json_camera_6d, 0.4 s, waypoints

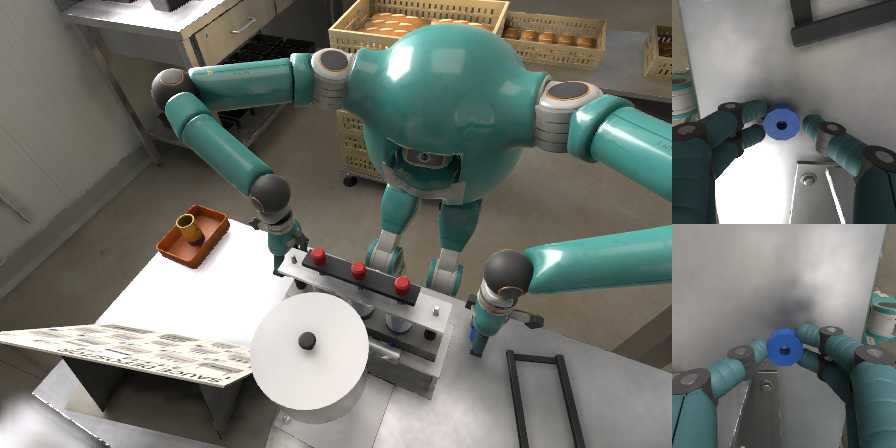R -99 94 870, 9 63 77, 40 -73 55, 20, tips 0 -20 145, 12 17 146, -12 17 146. L 284 223 754, 9 63 77, -42 73 -54, 29, tips 0 24 145, 12 -22 147, -12 -23 146. Base. Camera 765, -9 -63 -77
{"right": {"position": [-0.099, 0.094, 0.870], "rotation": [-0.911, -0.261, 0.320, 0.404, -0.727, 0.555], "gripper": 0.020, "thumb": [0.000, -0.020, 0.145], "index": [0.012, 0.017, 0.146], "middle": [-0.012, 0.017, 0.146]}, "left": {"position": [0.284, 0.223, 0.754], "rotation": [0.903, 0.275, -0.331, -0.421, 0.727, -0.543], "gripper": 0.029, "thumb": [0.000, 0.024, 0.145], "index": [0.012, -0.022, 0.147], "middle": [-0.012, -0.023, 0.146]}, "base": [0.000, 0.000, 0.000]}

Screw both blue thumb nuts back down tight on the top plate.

{"right": {"position": [-0.108, 0.024, 0.787], "rotation": [-0.940, -0.200, 0.277, 0.329, -0.749, 0.575], "gripper": 0.005, "thumb": [0.000, 0.003, 0.135], "index": [0.012, 0.000, 0.140], "middle": [-0.012, 0.000, 0.140]}, "left": {"position": [0.284, 0.221, 0.752], "rotation": [0.903, 0.275, -0.331, -0.420, 0.727, -0.543], "gripper": 0.021, "thumb": [0.000, 0.023, 0.145], "index": [0.012, -0.018, 0.147], "middle": [-0.012, -0.017, 0.146]}, "base": [0.000, 0.000, 0.000]}
